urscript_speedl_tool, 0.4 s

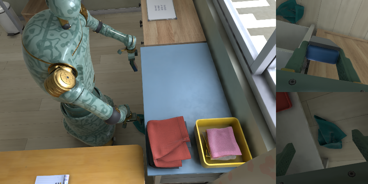R -120 1325 589, 21 98 -3, -98 21 1, 105. L -109 1084 992, 0 100 -1, -4 1 100, 49. Base. Camera 1695, -5 83 55, 100 6 0

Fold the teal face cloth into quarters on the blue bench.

speedl(in_tool([0.000, 0.000, 0.000, 0.00, 0.00, 0.00]), a=5) # right
rq_move(13) # right
speedl(in_tool([0.013, -0.114, 0.186, 0.00, 0.00, 0.00]), a=5) # left
rq_move(164) # left
set_base([0.000, 0.000, 0.000])
